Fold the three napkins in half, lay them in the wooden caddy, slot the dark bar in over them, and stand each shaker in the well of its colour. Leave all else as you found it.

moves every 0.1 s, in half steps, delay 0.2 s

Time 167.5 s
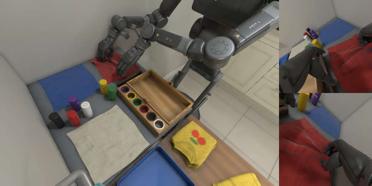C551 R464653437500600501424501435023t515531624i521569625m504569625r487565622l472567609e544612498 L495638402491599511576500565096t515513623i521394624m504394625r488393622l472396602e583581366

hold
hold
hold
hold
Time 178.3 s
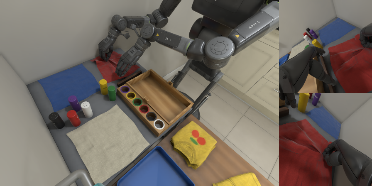C551 R464652437500600500424499435000t516553619i520561626m504555624r487554622l472555609e545612498 L495638402491599511576500565096t515513623i521394624m504394625r488393622l472396602e583581366

R503482499491500511500m500493497
R504484500490500512500
R504486500490500512500
R504488500490500512500r500499500l500499500
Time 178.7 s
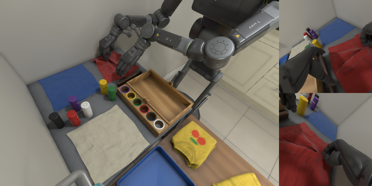C551 R464649437492600494424490435000t518553619i522560626m504555624r487554622l472555609e548612500 L495638402491599511576500565096t515513623i521394624m504394625r488393622l472396602e583581366

R503490502490500512500
R503492502491500511500
R504494500492500509500
R503496499493500507500
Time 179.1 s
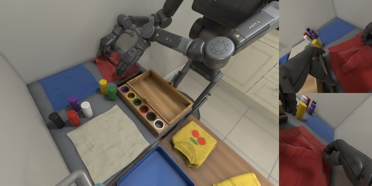C551 R464647437484598487426479437000t518553619i522560626m504554624r487553622l472555609e552613503 L495638402491599511576500565096t515513623i521394624m504394625r488393622l472396602e583581366

R502498501496500507500
hold
R503498499499500502500
hold
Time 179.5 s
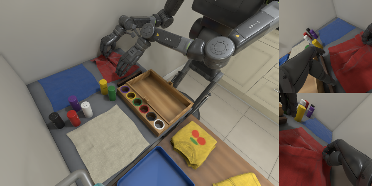C551 R464646437479596483427473437000t518553619i522560626m504554624r487553622l472554609e555613504 L495638402491599511576500565096t515513623i521394624m504394625r488393622l472396602e583581366

hold
hold
hold
hold
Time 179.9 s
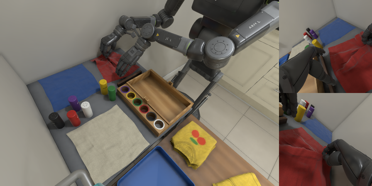C551 R464646437479596483427473438000t518553619i522560626m504554624r487553622l472554609e556613505 L495638402491599511576500565096t515513623i521394624m504394625r488393622l472396602e583581366

hold
hold
hold
hold
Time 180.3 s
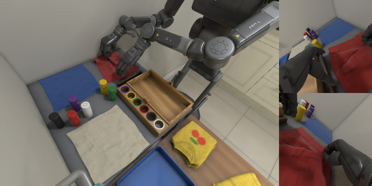C551 R464646437479596483427473438000t518553619i522560626m504554624r487553622l472554609e556613505 L495638402491599511576500565096t515513623i521394624m504394625r488393622l472396602e583581366

hold
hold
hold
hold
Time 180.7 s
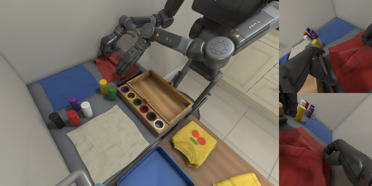C551 R464646437479596483427473438000t518553619i522560626m504554624r487553622l472554609e556613505 L495638402491599511576500565096t515513623i521394624m504394625r488393622l472396602e583581366

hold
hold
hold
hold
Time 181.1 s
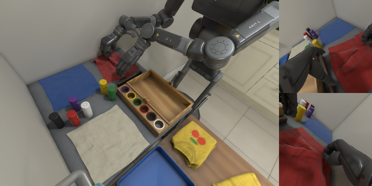C551 R464646437479596483427473438000t518553619i522560626m504554624r487553622l472554609e556613505 L495638402491599511576500565096t515513623i521394624m504394625r488393622l472396602e583581366

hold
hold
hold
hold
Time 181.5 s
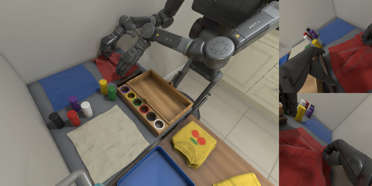C551 R464646437479596483427473438000t518553619i522560626m504554624r487553622l472554609e556613505 L495638402491599511576500565096t515513623i521394624m504394625r488393622l472396602e583581366

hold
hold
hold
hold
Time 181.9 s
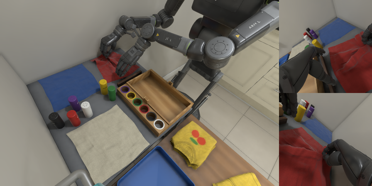C551 R464646437479596483427473438000t518553619i522560626m504554624r487553622l472554609e556613505 L495638402491599511576500565096t515513623i521394624m504394625r488393622l472396602e583581366

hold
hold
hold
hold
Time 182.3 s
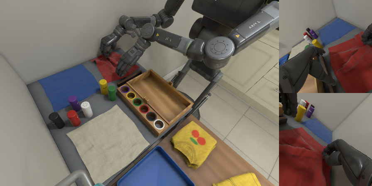C551 R464646437479596483427473438000t518553619i522560626m504554624r487553622l472554609e556613505 L495638402491599511576500565096t515513623i521394624m504394625r488393622l472396602e583581366

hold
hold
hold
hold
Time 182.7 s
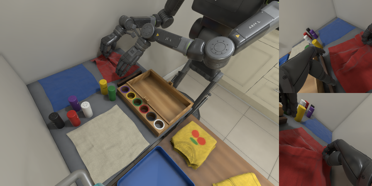C551 R464646437479596483427473438000t518553619i522560626m504554624r487553622l472554609e556613505 L495638402491599511576500565096t515513623i521394624m504394625r488393622l472396602e583581366

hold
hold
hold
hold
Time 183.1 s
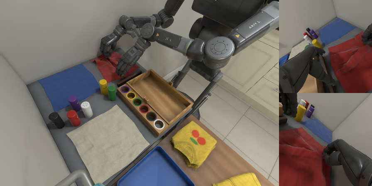C551 R464646437479596483427473438000t518553619i522560626m504554624r487553622l472554609e556613505 L495638402491599511576500565096t515513623i521394624m504394625r488393622l472396602e583581366

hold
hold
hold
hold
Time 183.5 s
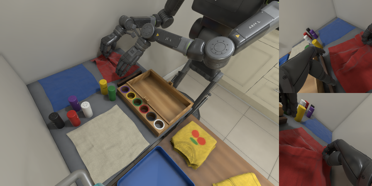C551 R464646437479596483427473438000t518553619i522560626m504554624r487553622l472554609e556613505 L495638402491599511576500565096t515513623i521394624m504394625r488393622l472396602e583581366

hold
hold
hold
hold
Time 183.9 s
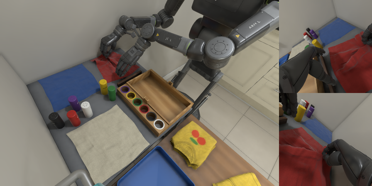C551 R464646437479596483427473438000t518553619i522560626m504554624r487553622l472554609e556613505 L495638402491599511576500565096t515513623i521394624m504394625r488393622l472396602e583581366

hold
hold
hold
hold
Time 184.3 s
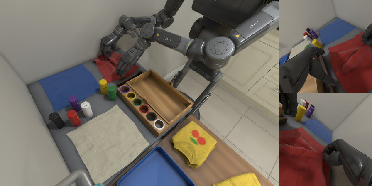C551 R464646437479596483427473438000t518553619i522560626m504554624r487553622l472554609e556613505 L495638402491599511576500565096t515513623i521394624m504394625r488393622l472396602e583581366

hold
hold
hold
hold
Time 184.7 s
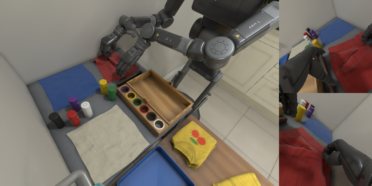C551 R464646437479596483427473438000t518553619i522560626m504554624r487553622l472554609e556613505 L495638402491599511576500565096t515513623i521394624m504394625r488393622l472396602e583581366

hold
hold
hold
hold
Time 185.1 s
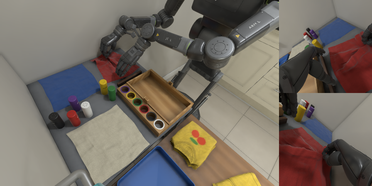C551 R464646437479596483427473438000t518553619i522560626m504554624r487553622l472554609e556613505 L495638402491599511576500565096t515513623i521394624m504394625r488393622l472396602e583581366

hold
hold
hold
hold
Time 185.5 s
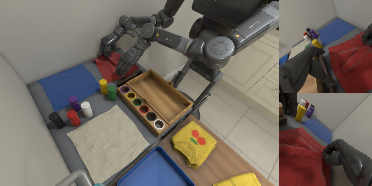C551 R464646437479596483427473438000t518553619i522560626m504554624r487553622l472554609e556613505 L495638402491599511576500565096t515513623i521394624m504394625r488393622l472396602e583581366

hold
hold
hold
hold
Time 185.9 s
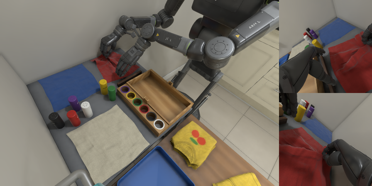C551 R464646437479596483427473438000t518553619i522560626m504554624r487553622l472554609e556613505 L495638402491599511576500565096t515513623i521394624m504394625r488393622l472396602e583581366

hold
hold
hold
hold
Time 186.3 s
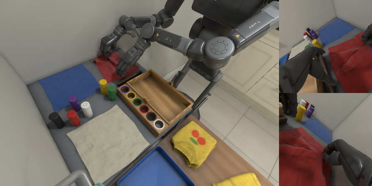C551 R464646437479596483427473438000t518553619i522560626m504554624r487553622l472554609e556613505 L495638402491599511576500565096t515513623i521394624m504394625r488393622l472396602e583581366

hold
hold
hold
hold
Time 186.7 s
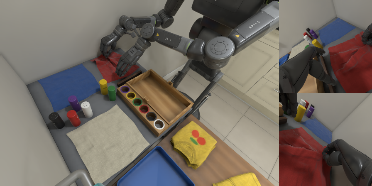C551 R464646437479596483427473438000t518553619i522560626m504554624r487553622l472554609e556613505 L495638402491599511576500565096t515513623i521394624m504394625r488393622l472396602e583581366

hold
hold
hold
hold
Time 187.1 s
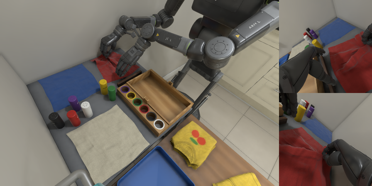C551 R464646437479596483427473438000t518553619i522560626m504554624r487553622l472554609e556613505 L495638402491599511576500565096t515513623i521394624m504394625r488393622l472396602e583581366

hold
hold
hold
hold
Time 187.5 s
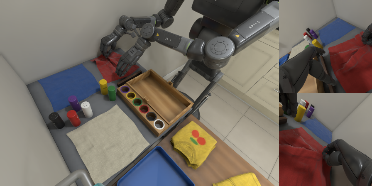C551 R464646437479596483427473438000t518553619i522560626m504554624r487553622l472554609e556613505 L495638402491599511576500565096t515513623i521394624m504394625r488393622l472396602e583581366

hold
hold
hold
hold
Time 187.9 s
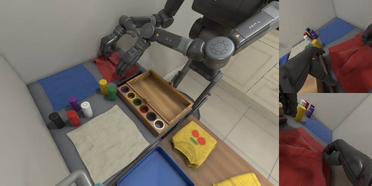C551 R464646437479596483427473438000t518553619i522560626m504554624r487553622l472554609e556613505 L495638402491599511576500565096t515513623i521394624m504394625r488393622l472396602e583581366

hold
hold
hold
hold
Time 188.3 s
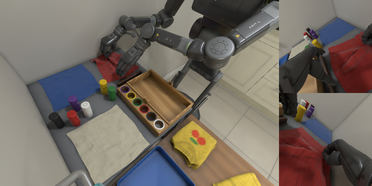C551 R464646437479596483427473438000t518553619i522560626m504554624r487553622l472554609e556613505 L495638402491599511576500565096t515513623i521394624m504394625r488393622l472396602e583581366

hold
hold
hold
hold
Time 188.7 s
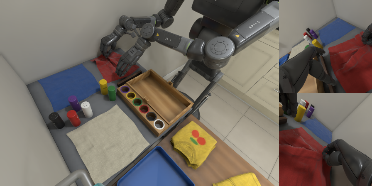C551 R464646437479596483427473438000t518553619i522560626m504554624r487553622l472554609e556613505 L495638402491599511576500565096t515513623i521394624m504394625r488393622l472396602e583581366

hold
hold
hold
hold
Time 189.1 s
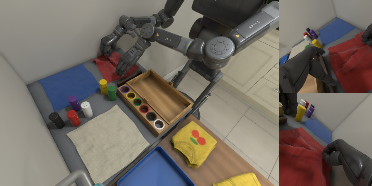C551 R464646437479596483427473438000t518553619i522560626m504554624r487553622l472554609e556613505 L495638402491599511576500565096t515513623i521394624m504394625r488393622l472396602e583581366

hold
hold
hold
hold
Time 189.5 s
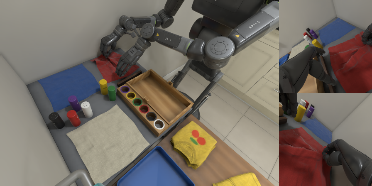C551 R464646437479596483427473438000t518553619i522560626m504554624r487553622l472554609e556613505 L495638402491599511576500565096t515513623i521394624m504394625r488393622l472396602e583581366

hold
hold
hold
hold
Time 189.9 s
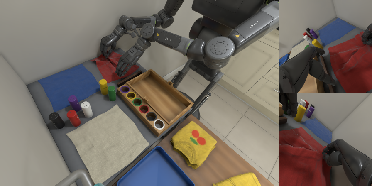C551 R464646437479596483427473438000t518553619i522560626m504554624r487553622l472554609e556613505 L495638402491599511576500565096t515513623i521394624m504394625r488393622l472396602e583581366

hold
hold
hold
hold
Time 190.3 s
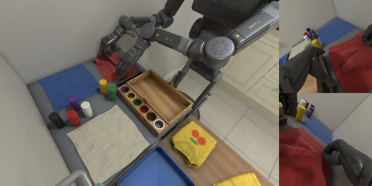C551 R464646437479596483427473438000t518553619i522560626m504554624r487553622l472554609e556613505 L495638402491599511576500565096t515513623i521394624m504394625r488393622l472396602e583581366

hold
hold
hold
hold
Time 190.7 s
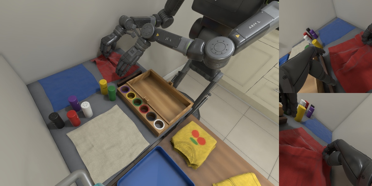C551 R464646437479596483427473438000t518553619i522560626m504554624r487553622l472554609e556613505 L495638402491599511576500565096t515513623i521394624m504394625r488393622l472396602e583581366

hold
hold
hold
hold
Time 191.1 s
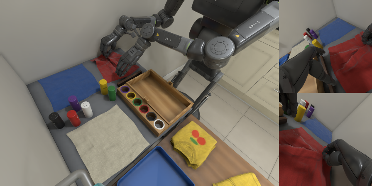C551 R464646437479596483427473438000t518553619i522560626m504554624r487553622l472554609e556613505 L495638402491599511576500565096t515513623i521394624m504394625r488393622l472396602e583581366

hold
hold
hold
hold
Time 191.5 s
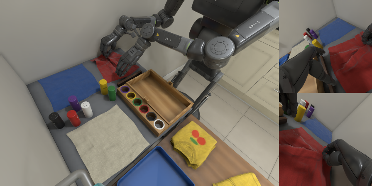C551 R464646437479596483427473438000t518553619i522560626m504554624r487553622l472554609e556613505 L495638402491599511576500565096t515513623i521394624m504394625r488393622l472396602e583581366

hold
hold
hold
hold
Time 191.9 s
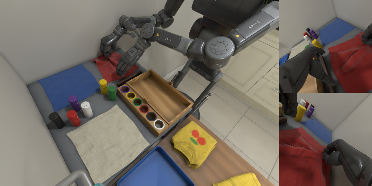C551 R464646437479596483427473438000t518553619i522560626m504554624r487553622l472554609e556613505 L495638402491599511576500565096t515513623i521394624m504394625r488393622l472396602e583581366

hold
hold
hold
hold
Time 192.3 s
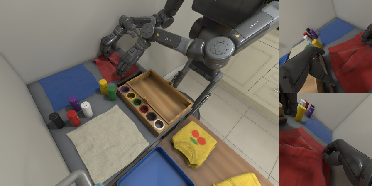C551 R464646437479596483427473438000t518553619i522560626m504554624r487553622l472554609e556613505 L495638402491599511576500565096t515513623i521394624m504394625r488393622l472396602e583581366

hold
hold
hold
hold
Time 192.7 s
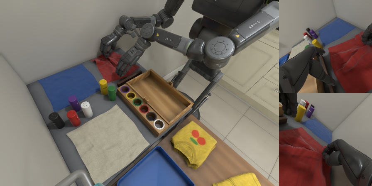C551 R464646437479596483427473438000t518553619i522560626m504554624r487553622l472554609e556613505 L495638402491599511576500565096t515513623i521394624m504394625r488393622l472396602e583581366

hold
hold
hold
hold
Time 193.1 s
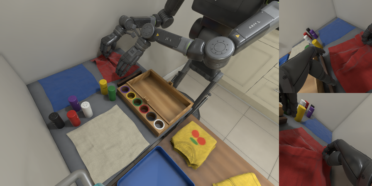C551 R464646437479596483427473438000t518553619i522560626m504554624r487553622l472554609e556613505 L495638402491599511576500565096t515513623i521394624m504394625r488393622l472396602e583581366

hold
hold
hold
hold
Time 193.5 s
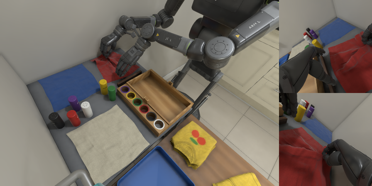C551 R464646437479596483427473438000t518553619i522560626m504554624r487553622l472554609e556613505 L495638402491599511576500565096t515513623i521394624m504394625r488393622l472396602e583581366

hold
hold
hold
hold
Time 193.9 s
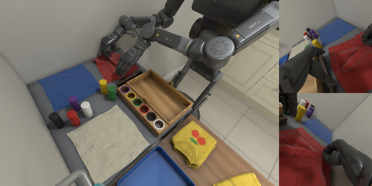C551 R464646437479596483427473438000t518553619i522560626m504554624r487553622l472554609e556613505 L495638402491599511576500565096t515513623i521394624m504394625r488393622l472396602e583581366

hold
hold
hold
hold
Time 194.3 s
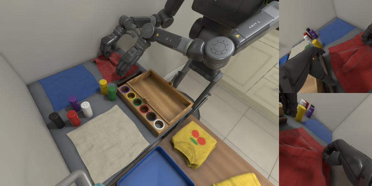C551 R464646437479596483427473438000t518553619i522560626m504554624r487553622l472554609e556613505 L495638402491599511576500565096t515513623i521394624m504394625r488393622l472396602e583581366

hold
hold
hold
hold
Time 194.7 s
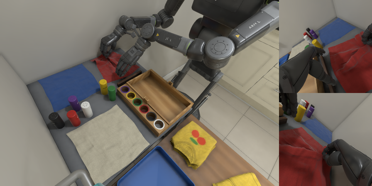C551 R464646437479596483427473438000t518553619i522560626m504554624r487553622l472554609e556613505 L495638402491599511576500565096t515513623i521394624m504394625r488393622l472396602e583581366

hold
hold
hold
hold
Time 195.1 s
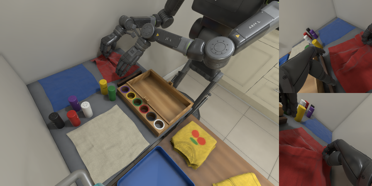C551 R464646437479596483427473438000t518553619i522560626m504554624r487553622l472554609e556613505 L495638402491599511576500565096t515513623i521394624m504394625r488393622l472396602e583581366

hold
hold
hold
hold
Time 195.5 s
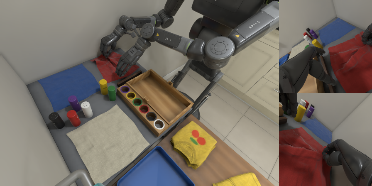C551 R464646437479596483427473438000t518553619i522560626m504554624r487553622l472554609e556613505 L495638402491599511576500565096t515513623i521394624m504394625r488393622l472396602e583581366

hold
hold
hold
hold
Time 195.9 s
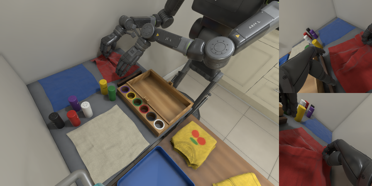C551 R464646437479596483427473438000t518553619i522560626m504554624r487553622l472554609e556613505 L495638402491599511576500565096t515513623i521394624m504394625r488393622l472396602e583581366

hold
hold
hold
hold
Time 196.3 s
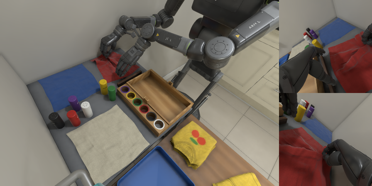C551 R464646437479596483427473438000t518553619i522560626m504554624r487553622l472554609e556613505 L495638402491599511576500565096t515513623i521394624m504394625r488393622l472396602e583581366

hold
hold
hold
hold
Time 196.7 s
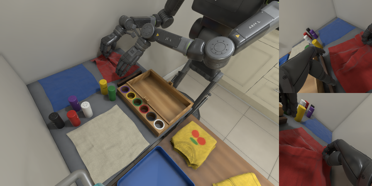C551 R464646437479596483427473438000t518553619i522560626m504554624r487553622l472554609e556613505 L495638402491599511576500565096t515513623i521394624m504394625r488393622l472396602e583581366

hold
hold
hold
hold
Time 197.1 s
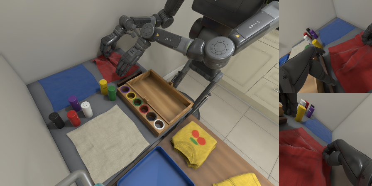C551 R464646437479596483427473438000t518553619i522560626m504554624r487553622l472554609e556613505 L495638402491599511576500565096t515513623i521394624m504394625r488393622l472396602e583581366

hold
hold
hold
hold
